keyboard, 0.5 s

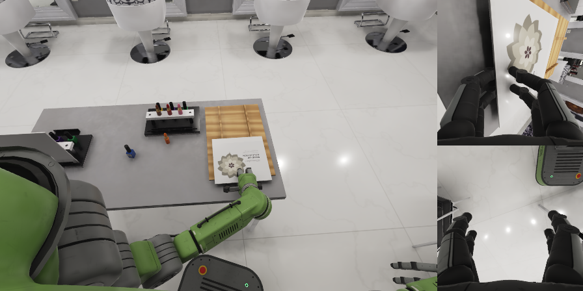R 571 688 9, 0 100 0, -96 0 27, 126, tips 18 -74 147, 18 74 147, -18 74 147, -18 -74 147. L 101 804 383, -4 70 71, -5 -71 70, 4, tips 18 4 145, 18 -16 146, -18 -16 146, -18 7 146. Base. Head 16 56. Camera 837, 0 83 56, 100 0 0

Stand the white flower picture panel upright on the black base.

L> a1 r72 w18 k9 x4
